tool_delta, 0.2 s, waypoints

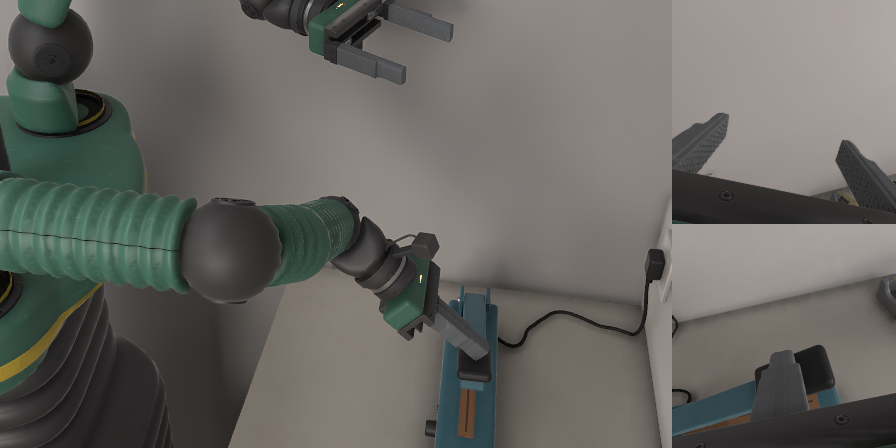R 190 817 863, 74 67 -12, -16 0 -99, 0. L 114 499 1084, 82 7 -57, -57 12 -81, 110. Camera 1018, 0 58 81, 100 -1 0

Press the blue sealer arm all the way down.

R472513524500500500500 L499499501
